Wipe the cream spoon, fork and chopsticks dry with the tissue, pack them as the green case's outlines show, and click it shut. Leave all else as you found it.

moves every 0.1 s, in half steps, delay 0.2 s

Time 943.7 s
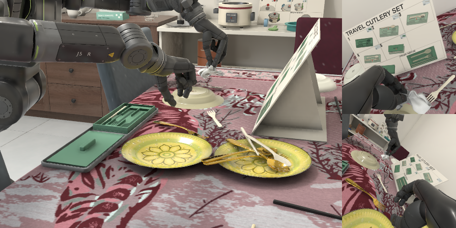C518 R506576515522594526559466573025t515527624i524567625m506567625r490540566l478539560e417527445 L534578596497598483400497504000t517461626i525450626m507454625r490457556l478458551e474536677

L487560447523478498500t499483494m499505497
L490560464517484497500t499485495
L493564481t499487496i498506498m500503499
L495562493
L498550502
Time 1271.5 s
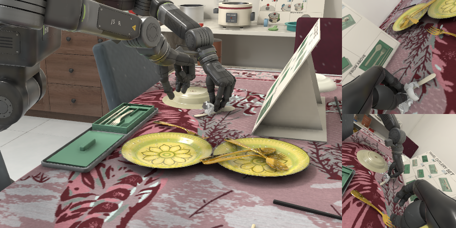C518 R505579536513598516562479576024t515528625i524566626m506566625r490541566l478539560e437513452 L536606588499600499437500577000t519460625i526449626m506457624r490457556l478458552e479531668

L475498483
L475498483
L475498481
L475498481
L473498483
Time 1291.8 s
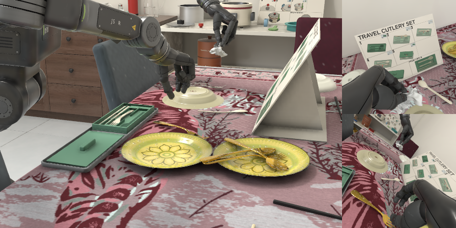C518 R505579537513598516562479576024t515528625i524566626m506566625r490541566l478539560e437513452 L543564623486590460405500532000t518460625i525449626m505457623r490457556l478458552e462518695

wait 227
L496514475503514496500e515504484
L497532451505530493500e530514469
L495542438507538493500t498488496i497508497
L495542438507538493500
L494538440507536493500t498487496
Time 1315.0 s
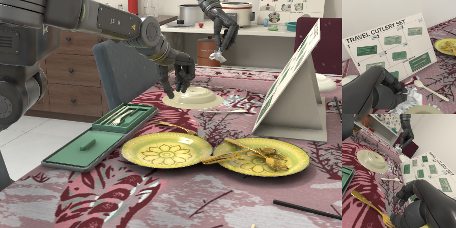C518 R505579537513598516562479576024t515527625i524566626m506566625r490541566l478539560e437513452 L543569616483592465412502548000t518460625i525449626m505457623r490457556l478458552e466521690

L492540440507536493500t497489496
L492540440508536491500
L492540440506536491500t498488496
L492540440505536493500t498489496e531524439
L492542440507538493500t498488496e530522432
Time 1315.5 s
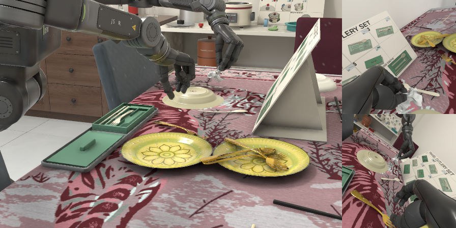C518 R505579536513598516562479576024t515527625i524566626m506566625r490541566l478539560e437513452 L541581600479595478433503574000t518460625i525449626m505457623r490457556l478458552e475529677

L494542442508536491500t498486495i497509497m500501499e529524430
L493546446507534493500t498484495m500502499l500500499
L495548460505526495500t498483493i496510496m500503498
L496548475503516496500t499481493i495511496m500504498
L497548491t498482493i496510496m500503498
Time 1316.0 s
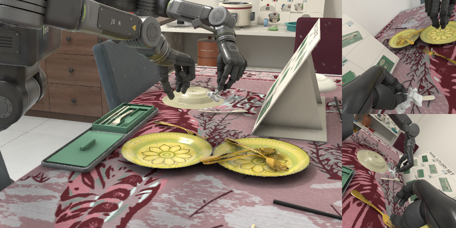C518 R505579536513598516562479576024t515527625i524566626m506566625r490541566l478539560e437513452 L540593586480597490459500591000t518460625i526450626m505457623r490457556l478458551e481536660

L496546497t498488496i497507498m500501500
L498538502
L498528502m500501500
L500522502l500500501
L502518502
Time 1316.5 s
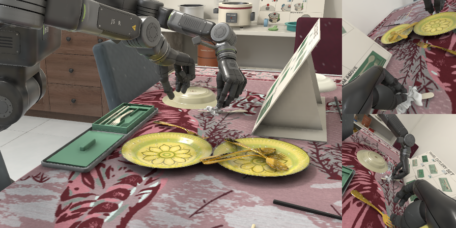C518 R505579536513598516562479576024t515527625i524566626m506566625r490541566l478539560e437513452 L540604584480598491462500592000t518460625i525450626m506457623r490457556l478458551e481542655

L508508503
L513502504
L516502503t498486495i497508497m500502499
L518502503t498484495i497509497l501500500
L513502504t498482493i496510496m499503498
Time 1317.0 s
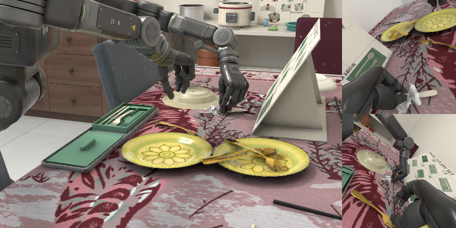C518 R505579536513598516562479576024t515528625i524566626m506566625r490541566l478539560e437513452 L543606585480598491462500592000t518460625i525450626m506457623r490457556l478458551e481544651

L508500503t499480493m499504498
L498502502t499479491i496512495m499505497
L488502500
L480502500t499480492e500494520
L478500500l500500499
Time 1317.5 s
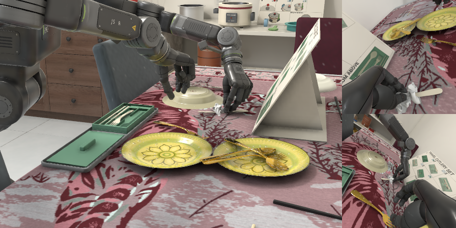C518 R505579536513598516562479576024t515527625i524566626m506566625r490541566l478539560e437513452 L544607585480598491462500592000t518459625i527449626m504458623r490457556l478458551e481544650

L482498499t499484494i494510496m501502499
L490498500t499486495i494509497
L500498502t498491497i495507498m501500501
L509500504
L516498503l500500501
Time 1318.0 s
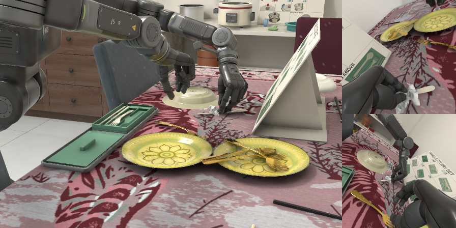C518 R505579536513598516562479576024t515528625i524566626m506566625r490541566l478539560e437513452 L541607585480598491462500592000t518458625i525448626m505457623r490457556l478458551e481543654

L516498503t498489496i497509496m500501499
L509498504t498487496i497510497m500502499
hold
L500498502t498486495i496511496m500503499l501500500
Lt498485494i496512496m500504498
